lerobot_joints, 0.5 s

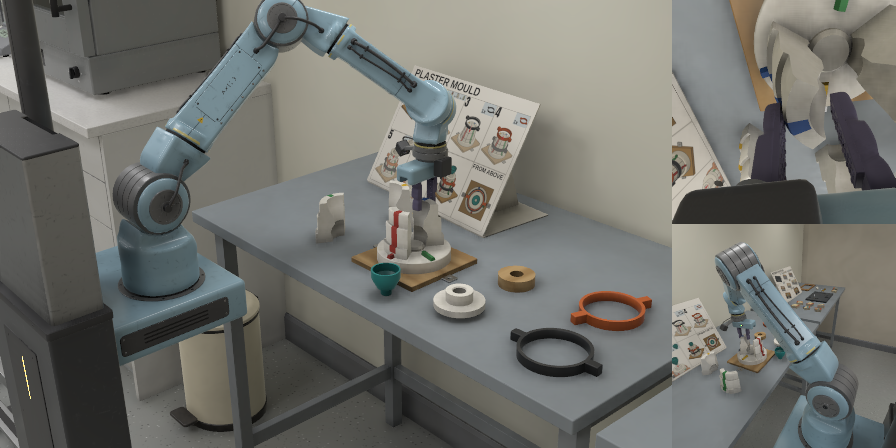R joints 3 42 -35 94 9 64 20, 545 -238 973, -4 -1 -100, -99 -10 4, 31. Torso joints 534. Base. Camera -694 -1514 1714, 56 72 -41, 78 -63 -4
{"j1.pos": 2.9, "j2.pos": 41.6, "j3.pos": -35.4, "j4.pos": 93.7, "j5.pos": 8.6, "j6.pos": 64.2, "j7.pos": 19.7, "grip.pos": 43, "t1.pos": 533.9, "forward.pos": 0.0, "left.pos": 0.0, "turn_left.pos": 0.0}

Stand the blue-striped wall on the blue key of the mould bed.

{"j1.pos": 2.1, "j2.pos": 40.7, "j3.pos": -35.9, "j4.pos": 91.8, "j5.pos": 6.6, "j6.pos": 67.4, "j7.pos": 20.2, "grip.pos": 53, "t1.pos": 533.9, "forward.pos": 0.0, "left.pos": 0.2, "turn_left.pos": 0.0}
